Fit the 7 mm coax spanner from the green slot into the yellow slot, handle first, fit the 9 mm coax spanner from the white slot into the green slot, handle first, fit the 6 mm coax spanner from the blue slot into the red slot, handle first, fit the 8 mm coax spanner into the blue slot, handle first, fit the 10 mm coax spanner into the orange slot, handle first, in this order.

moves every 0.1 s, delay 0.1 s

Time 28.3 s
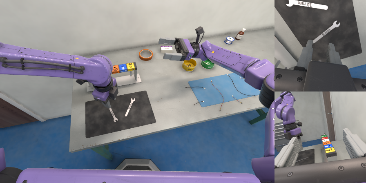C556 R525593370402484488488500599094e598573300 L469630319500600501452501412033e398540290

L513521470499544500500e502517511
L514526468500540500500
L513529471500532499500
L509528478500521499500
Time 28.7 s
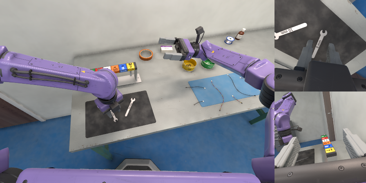C556 R525593370402484488488500599094e598573300 L474637309500600500418500442033e400545295

L505523487
L502515494
hold
L500503499500500500500
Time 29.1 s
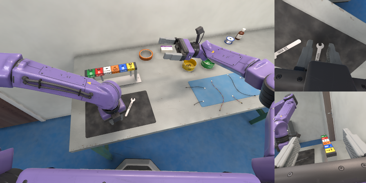C556 R525593370402484488488500599094e598573300 L475643306501600500413500450033e402548297

hold
L500500500
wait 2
L499502501
L499505501
L498510501
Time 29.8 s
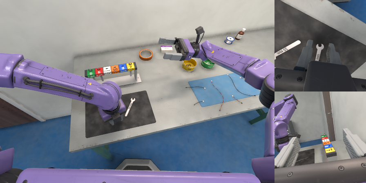C556 R525593370402484488488500599094e598573300 L475644306500600500413500450033e402548297

L498514501
L498514501e501510504
L499511501e502510504
L500506500
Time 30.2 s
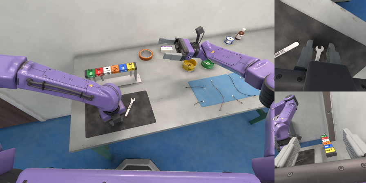C556 R525593370402484488488500599094e598573300 L474648306500600500413500450033e402551298

L500503500
hold
L500500500500500500467
hold
